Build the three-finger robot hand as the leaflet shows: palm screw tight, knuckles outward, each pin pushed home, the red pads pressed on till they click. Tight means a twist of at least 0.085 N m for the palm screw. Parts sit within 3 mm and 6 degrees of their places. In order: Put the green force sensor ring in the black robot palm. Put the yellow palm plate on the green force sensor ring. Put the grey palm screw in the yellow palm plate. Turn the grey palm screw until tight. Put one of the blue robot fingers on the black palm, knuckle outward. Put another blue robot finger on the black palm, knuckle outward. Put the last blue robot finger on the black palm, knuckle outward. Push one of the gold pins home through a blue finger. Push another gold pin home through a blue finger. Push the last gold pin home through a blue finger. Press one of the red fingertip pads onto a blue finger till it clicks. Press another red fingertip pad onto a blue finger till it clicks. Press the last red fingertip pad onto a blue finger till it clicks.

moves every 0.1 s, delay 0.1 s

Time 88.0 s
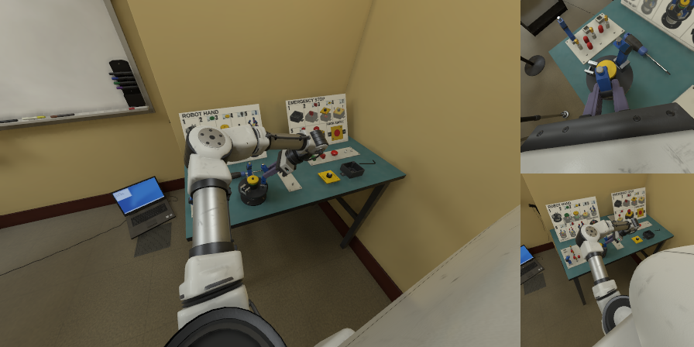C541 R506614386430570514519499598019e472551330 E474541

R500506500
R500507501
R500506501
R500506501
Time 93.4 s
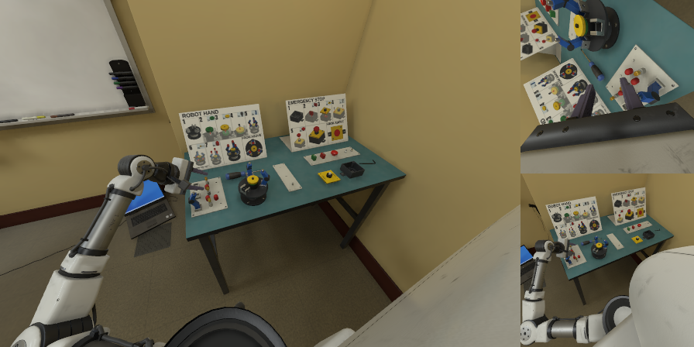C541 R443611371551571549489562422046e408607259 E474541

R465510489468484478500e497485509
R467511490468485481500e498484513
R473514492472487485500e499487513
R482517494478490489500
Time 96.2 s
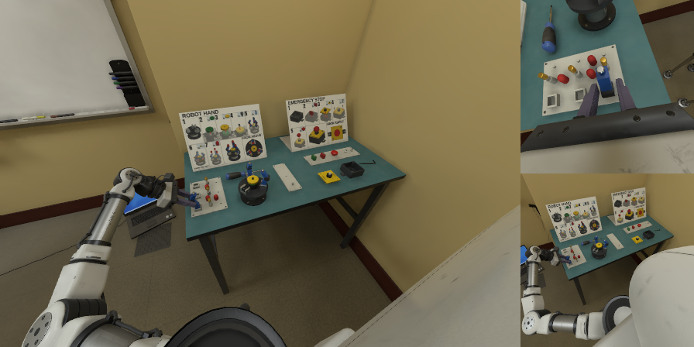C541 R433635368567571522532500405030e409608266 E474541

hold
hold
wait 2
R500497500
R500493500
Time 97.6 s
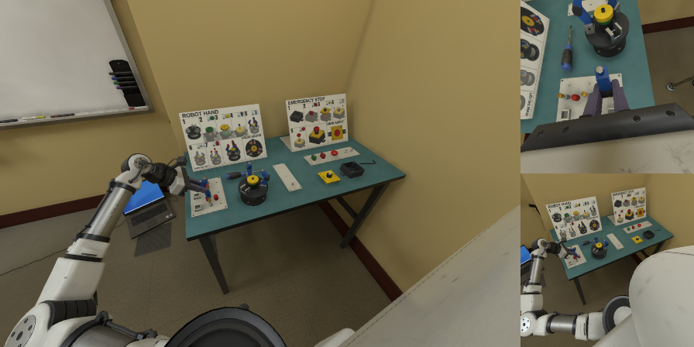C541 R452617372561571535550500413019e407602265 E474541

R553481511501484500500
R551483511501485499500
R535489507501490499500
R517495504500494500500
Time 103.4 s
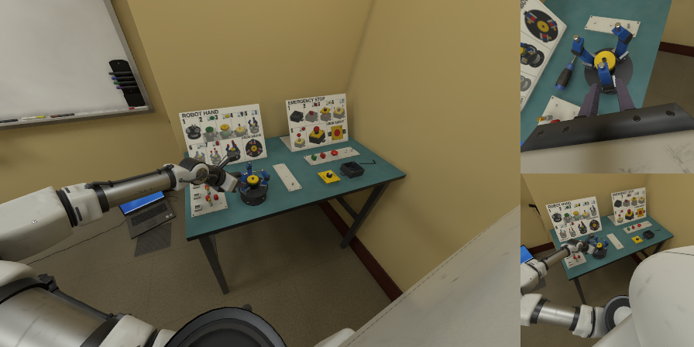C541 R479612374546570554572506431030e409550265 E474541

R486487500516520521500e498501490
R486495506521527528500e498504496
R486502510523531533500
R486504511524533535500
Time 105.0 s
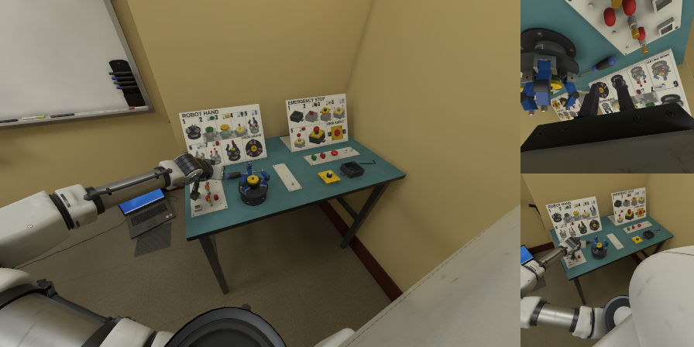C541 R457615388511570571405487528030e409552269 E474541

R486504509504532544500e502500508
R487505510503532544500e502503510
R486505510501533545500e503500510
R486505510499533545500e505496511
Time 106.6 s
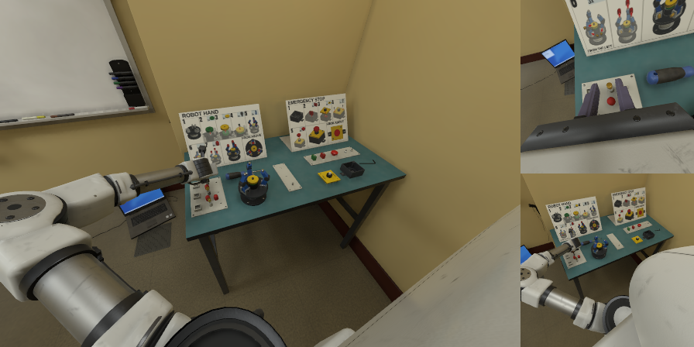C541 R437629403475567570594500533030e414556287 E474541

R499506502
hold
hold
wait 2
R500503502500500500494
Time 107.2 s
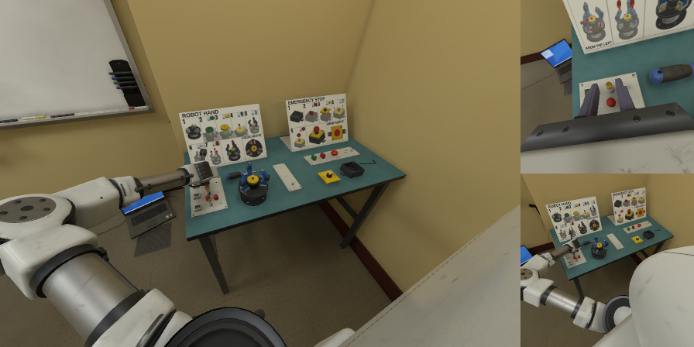C541 R437631404475567569594500534030e414557287 E474541

R499507504
R499510507
R498511507501500500504
R499510505
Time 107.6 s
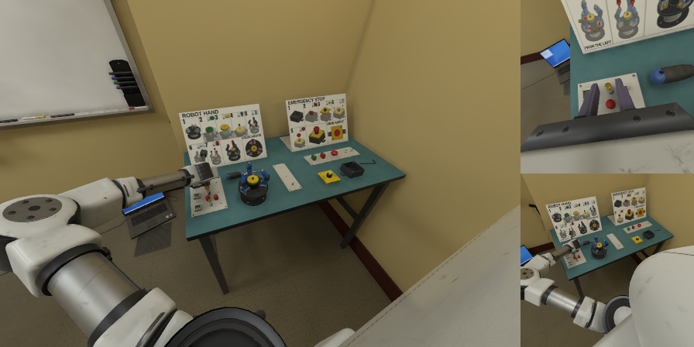C541 R436634406475567570594500533027e415561289 E474541

R499507503
hold
R500501500
hold
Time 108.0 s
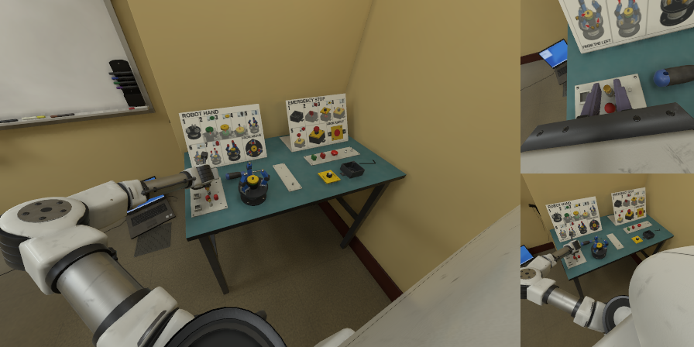C541 R436636407475567570594500533024e415562290 E474541

R500500500500500500476
hold
R500500500
hold
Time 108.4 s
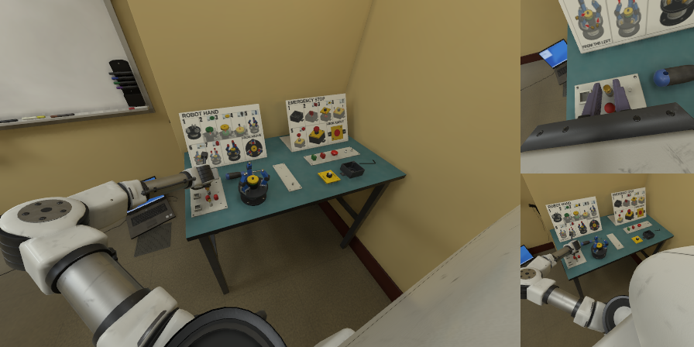C541 R436636407475567570594500534011e415562290 E474541

hold
hold
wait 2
R500497500
R500493500
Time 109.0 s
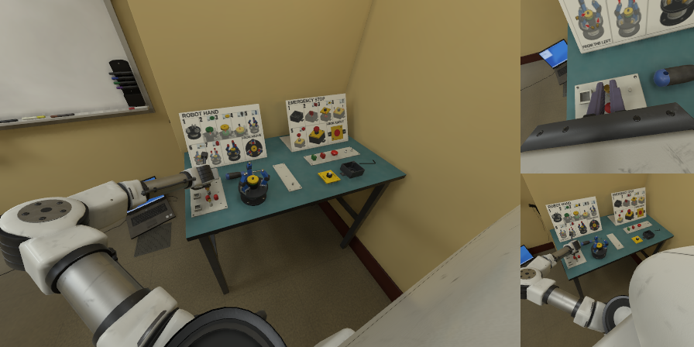C541 R436636407475567570594500533011e415562290 E474541

R500484500
R501477500500499498500
R505474499502498491500
R509477497503496483500
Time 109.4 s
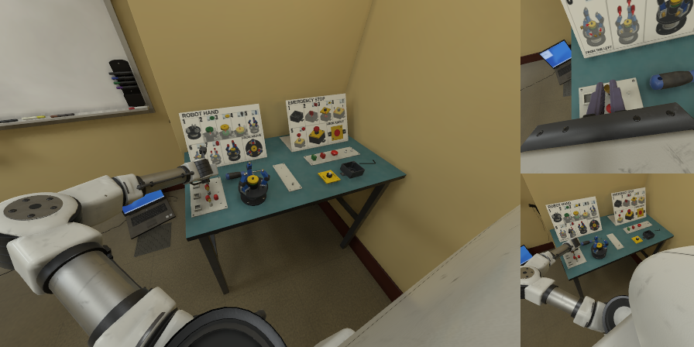C541 R437627406479568571593492535011e415557288 E474541

R515485495503492471500e490504482
R521492494502489461500e488515482
R525498493499487455500e487524482
R526501491495486452500
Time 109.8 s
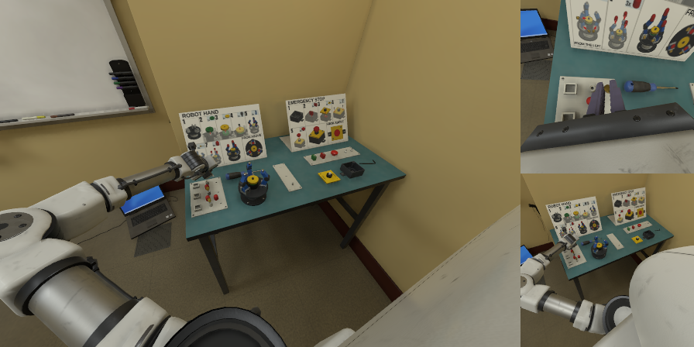C541 R445624404503571570573451547011e410562280 E474541

R527502490488485452500
R527502489482484454500
R528503488476484458500
R527503487471484461500e503520511
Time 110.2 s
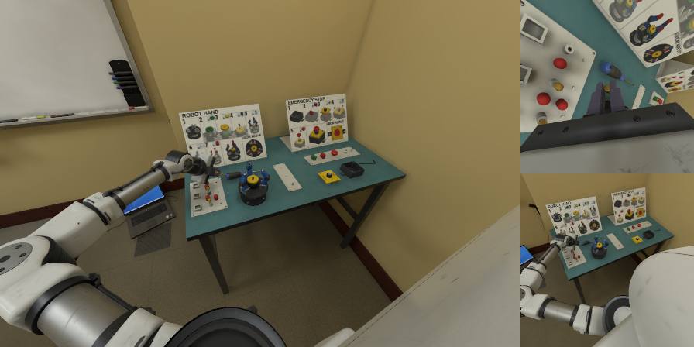C541 R456625399536573557518434573011e408576279 E474541

R527502487467483466500e507509518
R525502487464483471500e509502521
R525504489466486477500e510500524
R523505492471489484500e511500522
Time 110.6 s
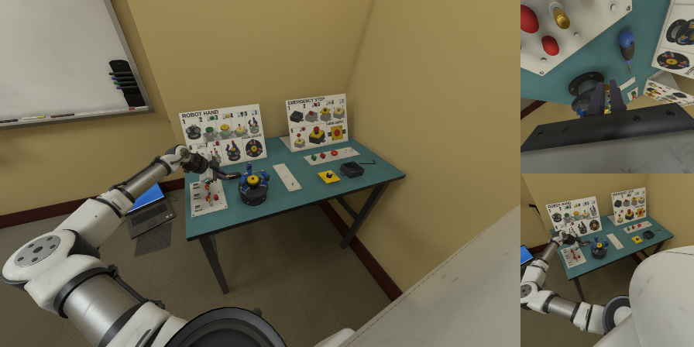C541 R467626394560574529474483595011e411579287 E474541

R520508496480493491500e509500517
R517509500489496495500
R512507502
R508505502
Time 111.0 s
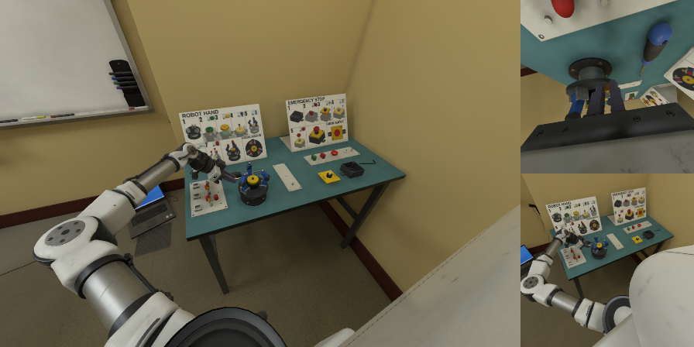C541 R473629394564574522468499595011e415579293 E474541

R503503501
hold
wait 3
R501500501
R502500501
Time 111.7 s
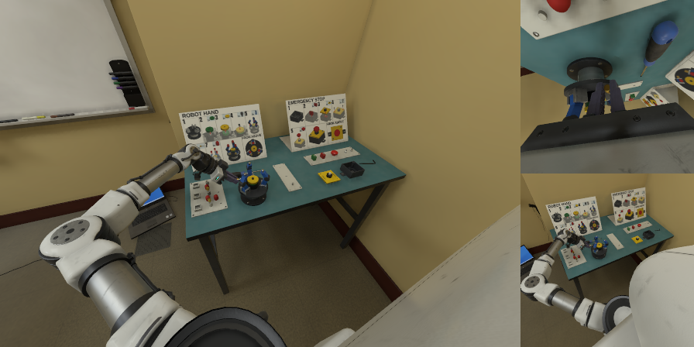C541 R474630394563574522468499595011e415580293 E474541

R503500501499499501500
R504499501
R506499502
R506500502
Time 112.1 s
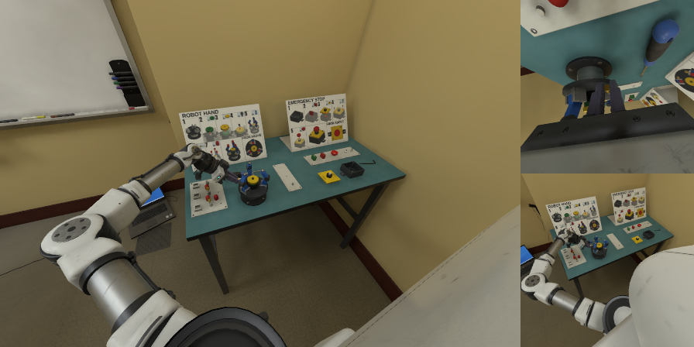C541 R476630395563575522467499595011e416579294 E474541

R506500502
R506500503
R505500503
R505500502
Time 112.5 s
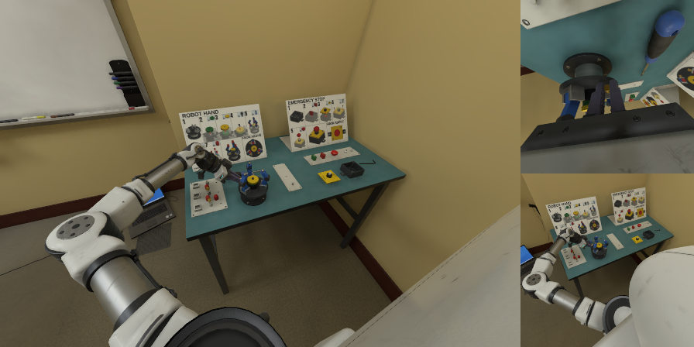C541 R478630395563575522468500595011e416579296 E474541

R505500502
R506500503e502497504
R506500503e502497504
R506500503e502498502
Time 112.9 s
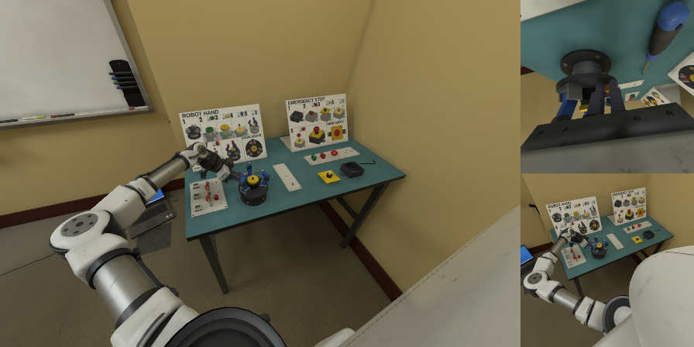C541 R481630396563575522468500595011e417579297 E474541

R505500502e501500503
R505500502e502500503
R505500502e502499503
R504500502e502498503
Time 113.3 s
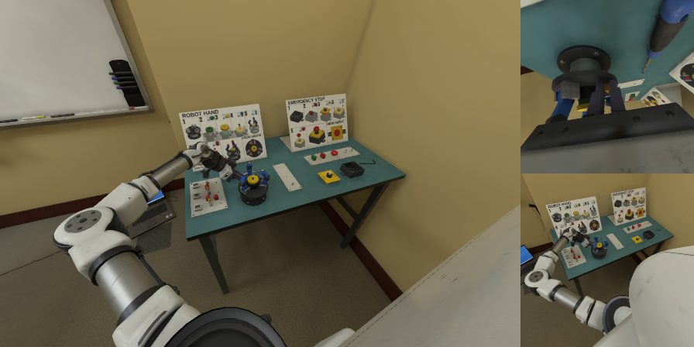C541 R483630397563575522468500595011e418578298 E474541

R503500502
R500500500500500500500
hold
hold
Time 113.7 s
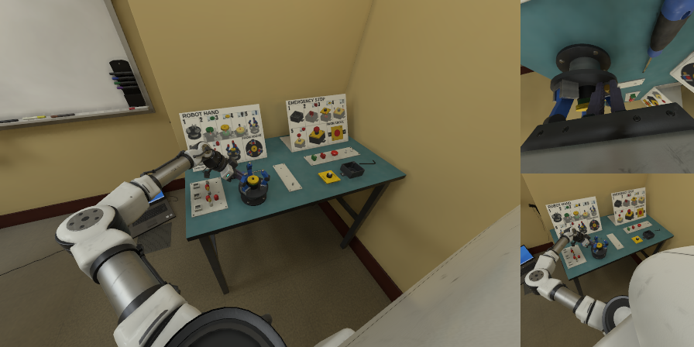C541 R483630397563575522468500595011e418578298 E474541

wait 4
R501500501
R502500501501500500514
R502500501501500500508
hold
hold
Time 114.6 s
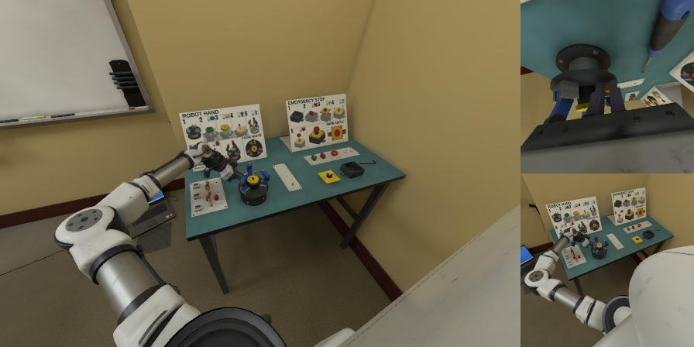C541 R483630397563575522468499595017e418578298 E474541

hold
hold
R500501500
R498500499
R494498498
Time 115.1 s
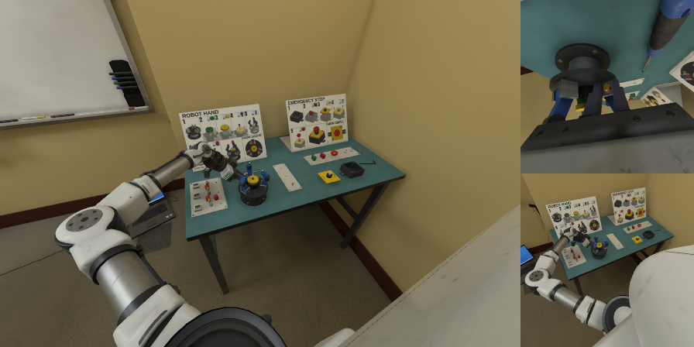C541 R483630397563575522468499595019e418578298 E474541

R486492496501500500500
R480486494504501501500
R475484492512505505500
R474486492520509510511e484492471
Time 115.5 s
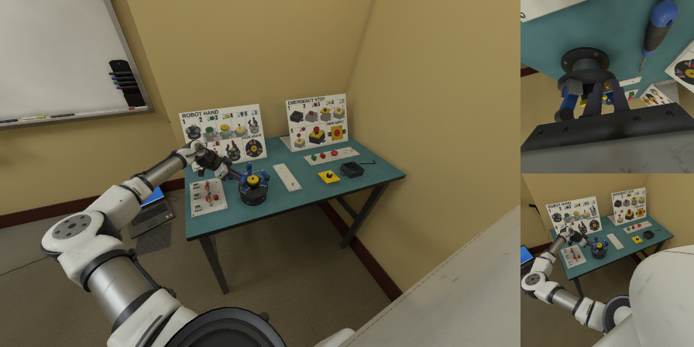C541 R476625395561575526471491595019e414578292 E474541

R474491494529513517500e483490466
R476496494535516524500e483492462
R477498494536517530500e486492465
R476498494533517534500e490482469
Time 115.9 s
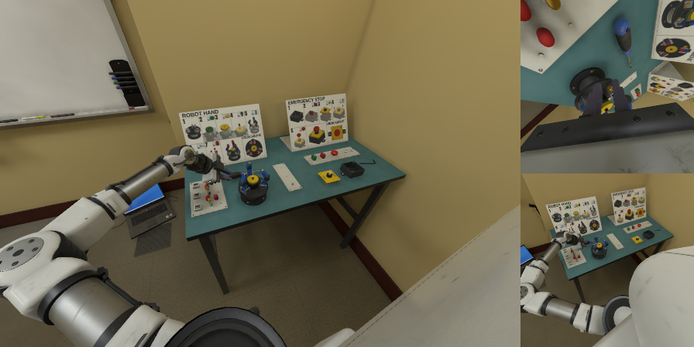C541 R464622392541574553508439579030e408574278 E474541

R476499494528517539500e495471476
R475500493523517543500e500463483
R475499493517516545500e504463491
R474499492512515547500
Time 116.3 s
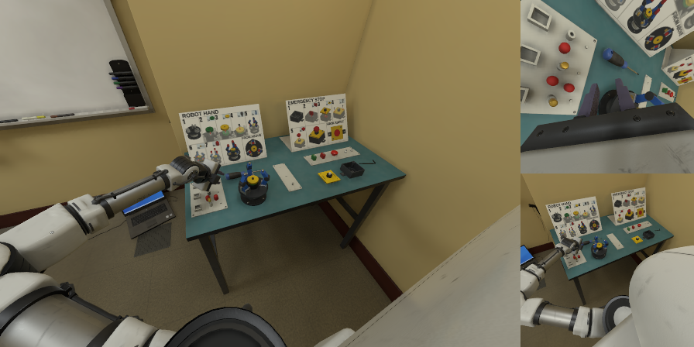C541 R455622389515572568558438553030e407560270 E474541

R475500492506514548500
R476501492501513546500e507483508
R481505495498510537500e506493512
R485511498496506527500e505497514
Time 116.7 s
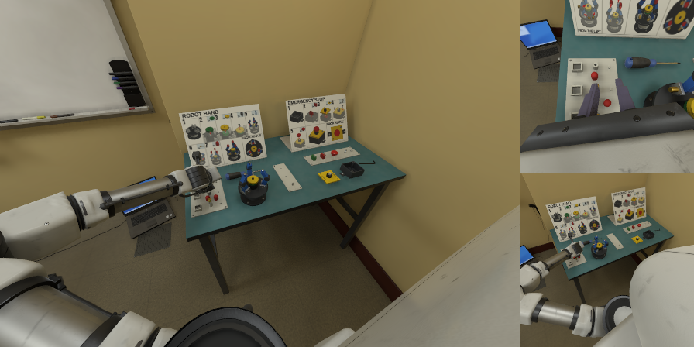C541 R446623386483568571592485536030e410553272 E474541

R491516502497503516500e504503515
R495518504499501507500e501509511
R497516503
R498510502500500500500
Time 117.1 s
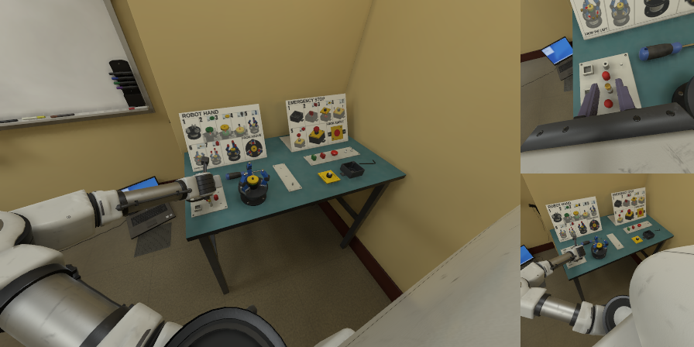C541 R443630387475566570594500534030e411555277 E474541

R500505501
hold
hold
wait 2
R499502502500500500494
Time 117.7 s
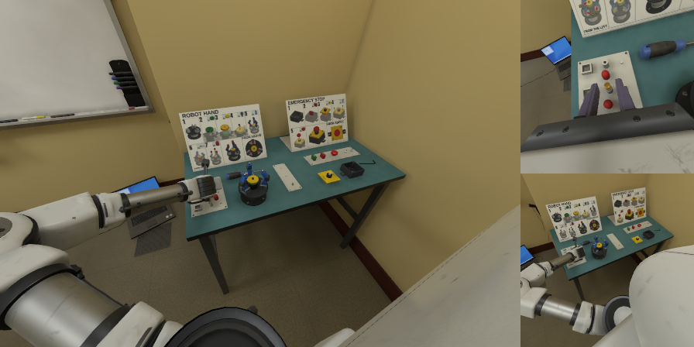C541 R443631387475567570594500534030e410556277 E474541

R498504503
R498508505499500500500
R498510506499500500504
R497511505
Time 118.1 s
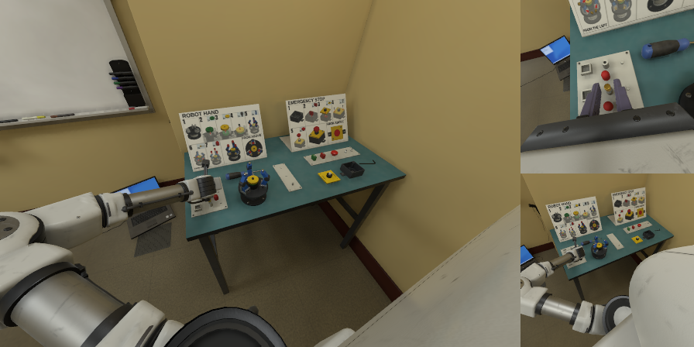C541 R442634389475567570594500534024e411558279 E474541

R497510504
R499507502
R500503501
R500501500
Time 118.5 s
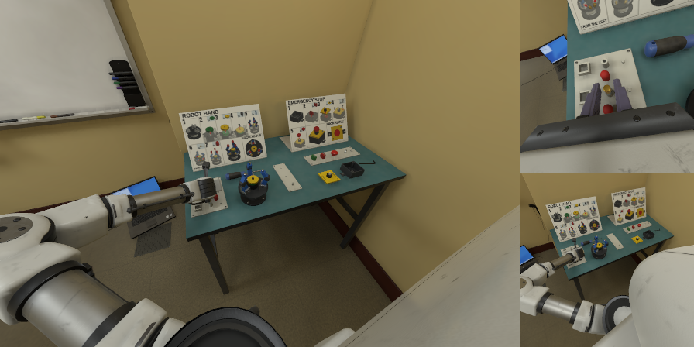C541 R442637390475567570594500534024e410560280 E474541

hold
R500500500500500500476
hold
hold
hold
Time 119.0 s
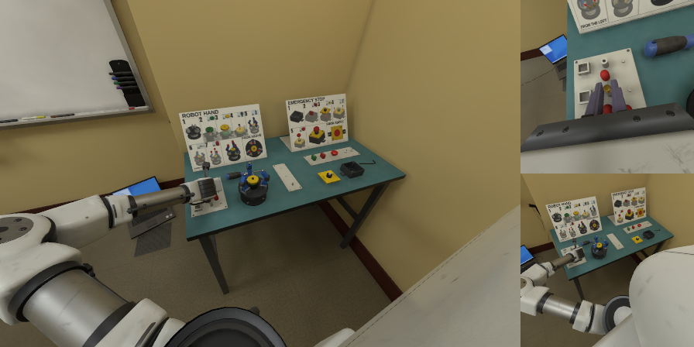C541 R441637390475567570594500534011e410560280 E474541

hold
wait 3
R500497500
R500492500
R500484500
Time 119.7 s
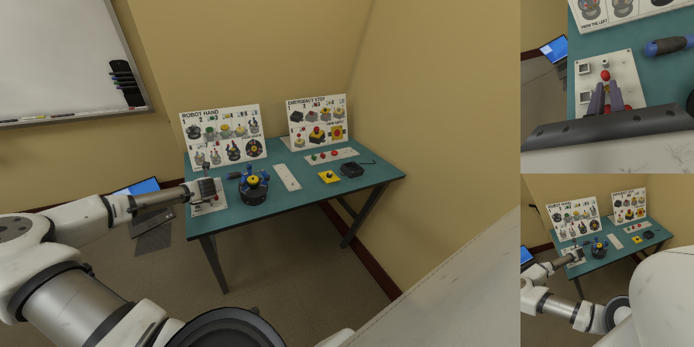C541 R441635390475567570594500534011e411559280 E474541

R501477499500498498500
R504474494502493494500
R507475488504486488500
R511481481507476481500
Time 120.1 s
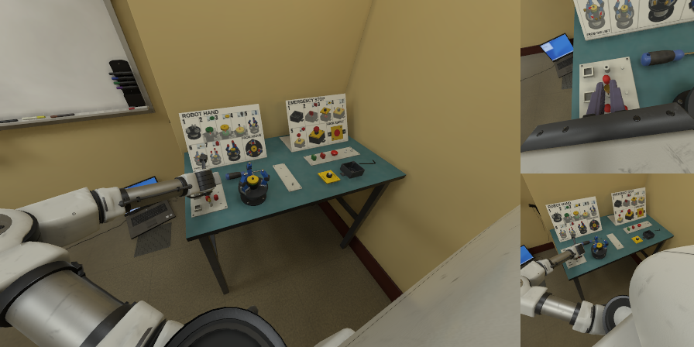C541 R443625388474567569590491543011e410555276 E474541

R515488475510468475500
R517493471512463471500e491531493
R518496469513461469500e492533494
R518497468514459469500
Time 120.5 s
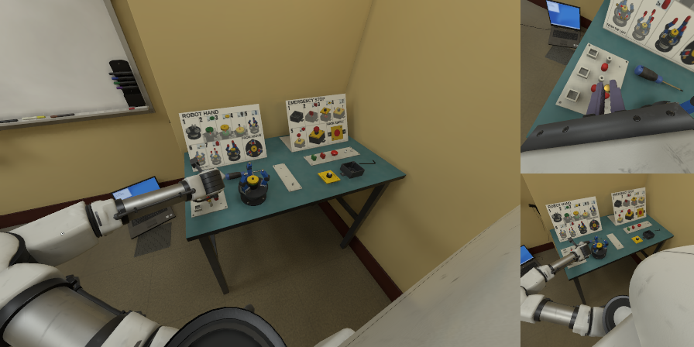C541 R450622376468569565548452574011e407566273 E474541

R519497468515459469500
R519497468516459470500
R520498469517458471500
R523499473517458471500
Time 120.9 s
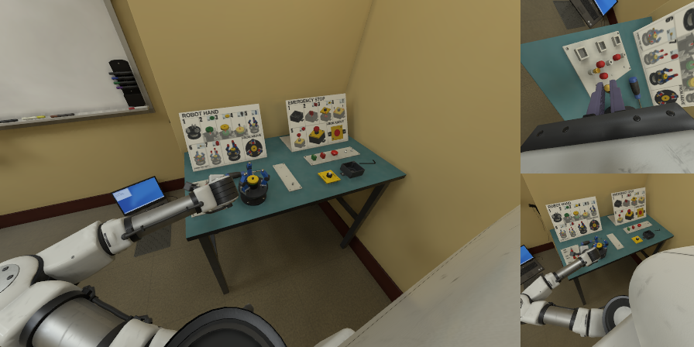C541 R458620363462570561476429567011e406583274 E474541

R526500479518458472500e514533528
R532503489518459473500e520520540
R538505498518459474500e524502550
R543508506519460475500e531488557
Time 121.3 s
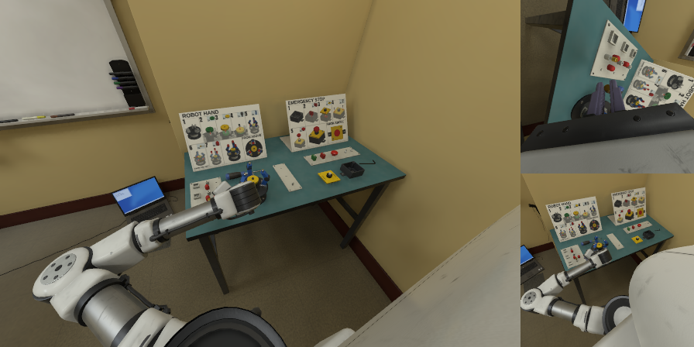C541 R470621357456572555422440517011e414593289 E474541

R545508511520460476500e535480557
R546508513520460477500e540476555
R546508513520460477500e543473550
R540509514519464479500e540482539
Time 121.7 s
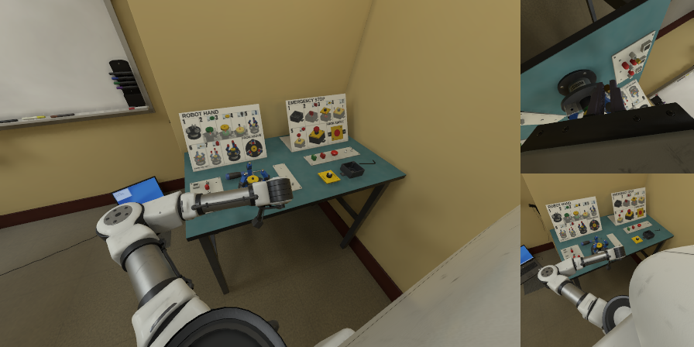C541 R492625363450573548418477448011e430583312 E474541

R532510513517469482500e533491528
R518510513513478487500e521494516
R506511512508487493500e508490507
R497509509503495496500
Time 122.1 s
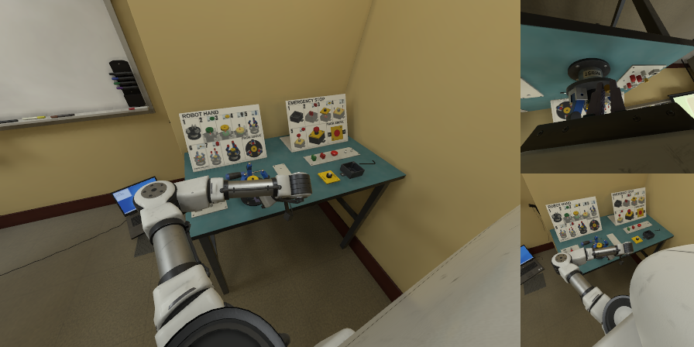C541 R498630368449573545434499425011e440580320 E474541

R495506506
R496503503500500500500
hold
hold
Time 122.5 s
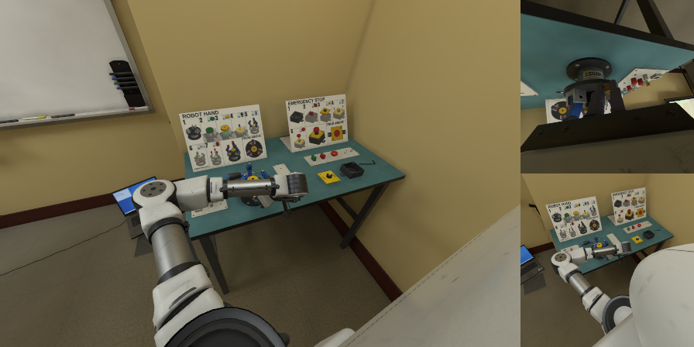C541 R497631369449574545434500425011e439580320 E474541

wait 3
R499500501
R498500502
R497499503
R496499504e502465500
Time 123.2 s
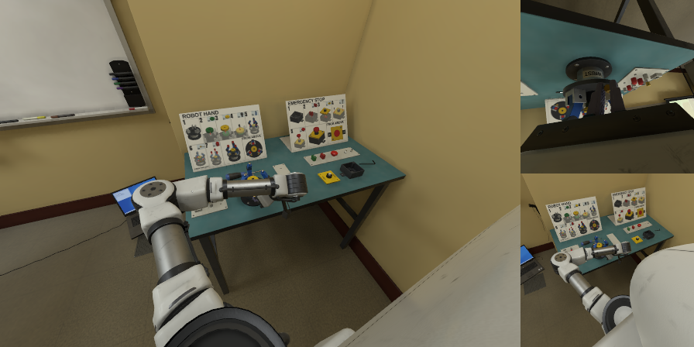C541 R496631370449574545434500425011e439580319 E474541

R496500504e503460500
R495499504e501473498
R500501499e499512500
hold
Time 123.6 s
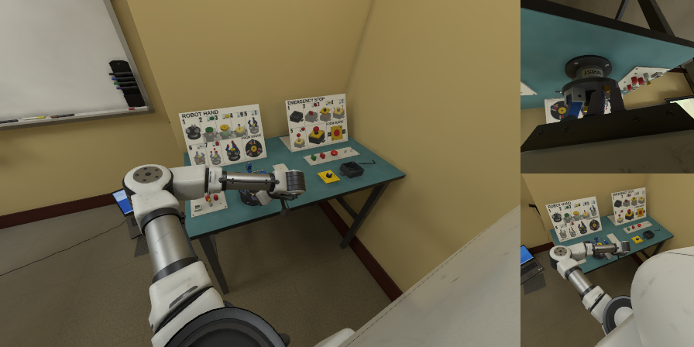C541 R495630371449574545434500425010e439570320 E474541

hold
hold
hold
hold
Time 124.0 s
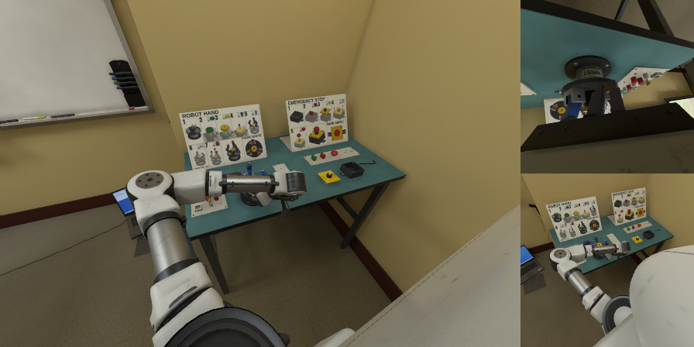C541 R496630370449573545434500425010e439573320 E474541

R500500501
R499499501
R498499502
R497500502
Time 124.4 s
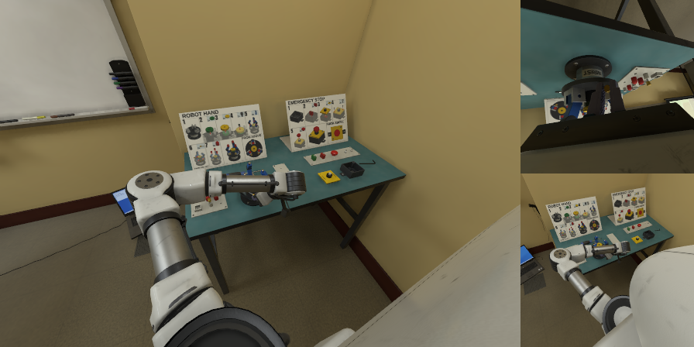C541 R495630370449574545434500425010e439573319 E474541

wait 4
R497501502
hold
R497499502
hold
R497500502
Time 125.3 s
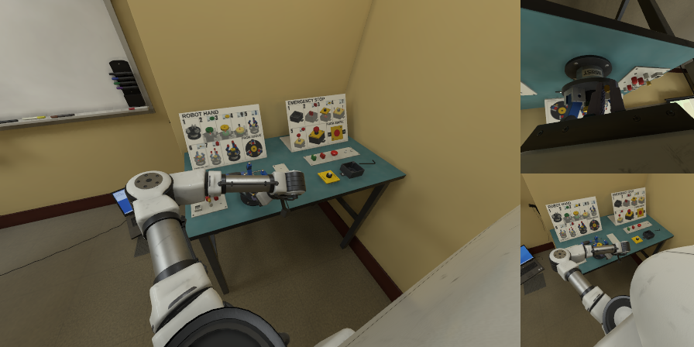C541 R495630370450574545434500425010e439573319 E474541

R498502503501499500500
hold
hold
R498503503
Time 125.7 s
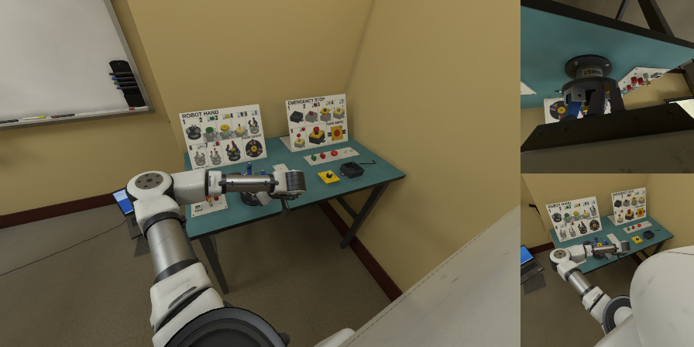C541 R496630371449574545434500425010e439573320 E474541

R497504502
hold
R496501501
R496500500
